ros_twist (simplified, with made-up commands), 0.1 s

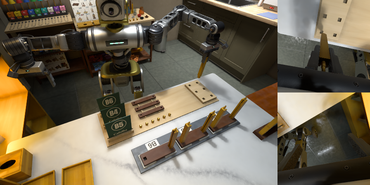R 249 -401 1032, 0 0 -100, 0 -100 0, 110. L 111 559 981, 0 0 -100, 26 -97 0, 20. Base. Camera 854 4 1512, -70 10 -71, 16 99 -1

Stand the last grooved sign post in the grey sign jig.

right_twist: {linear: {x: 0.000, y: 0.000, z: 0.000}, angular: {x: 0.00, y: 0.00, z: 0.00}}
right_gripper: {position: 0.110}
left_twist: {linear: {x: 0.149, y: -0.160, z: 0.059}, angular: {x: 0.01, y: -0.01, z: -0.56}}
left_gripper: {position: 0.000}
cmd_vel: {linear: {x: 0.000, y: 0.000}, angular: {z: 0.00}}
